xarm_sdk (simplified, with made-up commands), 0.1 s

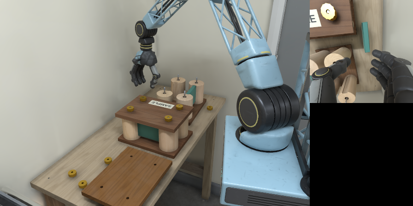R 583 -480 181, 4 4 -100, 92 -40 2, 59, tips 0 -43 176, 30 39 178, 0 39 178, -30 39 178. Base. Camera 197 785 754, 23 -85 -47, -97 -25 -3
arm.set_servo_cartesian([583.4, -480.0, 180.8, 178.9, -2.9, 66.7])
arm.set_gripper_position(327)
arm.move_thumb(0.0, -42.7, 175.8)
arm.move_index(30.3, 38.7, 178.2)
arm.move_middle(0.0, 39.2, 178.0)
arm.move_ring(-30.3, 38.7, 178.1)
base.move(0.0, 0.0, 0.0)

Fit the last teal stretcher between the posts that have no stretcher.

arm.set_servo_cartesian([611.2, -446.0, 154.6, 179.8, -0.9, 73.2])
arm.set_gripper_position(320)
arm.move_thumb(0.0, -41.3, 175.8)
arm.move_index(30.3, 39.0, 178.1)
arm.move_middle(0.0, 39.5, 178.0)
arm.move_ring(-30.3, 38.9, 178.0)
